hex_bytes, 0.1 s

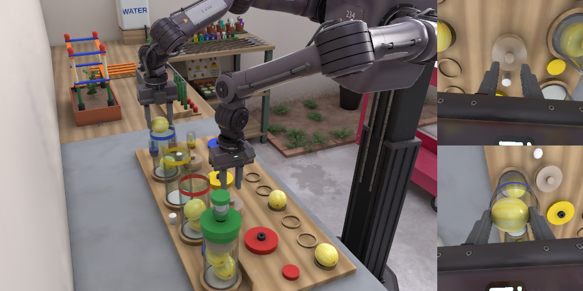R -182 514 1049, 0 100 0, 93 0 37, 53. L 30 614 857, 0 100 -1, -93 0 -37, 31. Base. Camera 727, 0 49 87, 100 1 0

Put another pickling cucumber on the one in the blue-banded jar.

800800800800800800611800800800800800800B70800800800
